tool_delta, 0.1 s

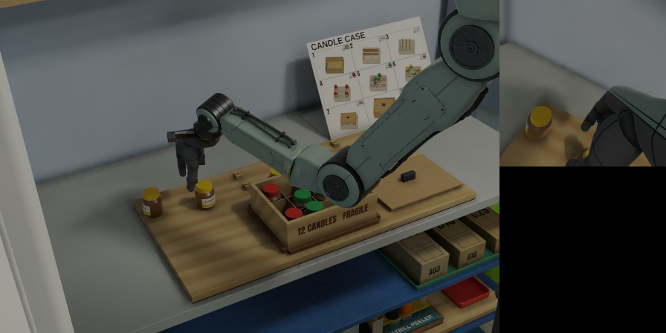R -200 915 1397, -15 99 -7, -35 2 94, 32, tips 19 20 149, 19 92 150, 8 52 89, -13 48 79. Base. Camera 1860, -2 54 84, 100 5 0

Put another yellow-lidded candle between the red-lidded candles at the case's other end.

R550519509500503493501t500500500i500500500m500500500r500500500 B500500500
